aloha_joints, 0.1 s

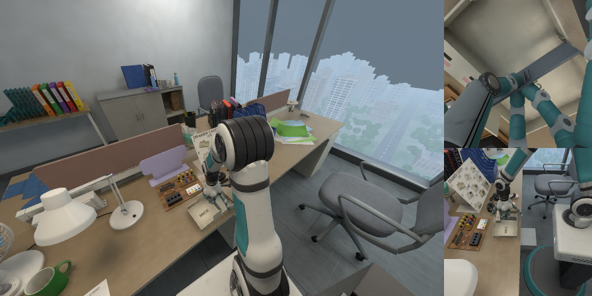R joints 11 18 127 0 36 -110, 465 -74 819, -1 1 -100, -16 99 1, 2, tips 0 -8 147, 98 -32 140, 6 8 147, -6 8 147, -98 -31 141. Torso joints 589. Base. Camera 16 141 1550, 68 -42 -60, -52 -85 0
[0.184, 0.319, 2.208, 0.008, 0.621, -1.918, 0.02, 0.000, -0.008, 0.147, 0.098, -0.032, 0.140, 0.006, 0.008, 0.147, -0.006, 0.008, 0.147, -0.098, -0.031, 0.141, 0.589, 0.000, 0.000, 0.000]

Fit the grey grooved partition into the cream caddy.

[0.184, 0.328, 2.206, -0.002, 0.618, -1.909, 0.00, 0.000, -0.004, 0.145, 0.099, -0.032, 0.140, 0.002, 0.003, 0.144, -0.002, 0.003, 0.145, -0.098, -0.031, 0.141, 0.589, 0.000, 0.000, 0.000]
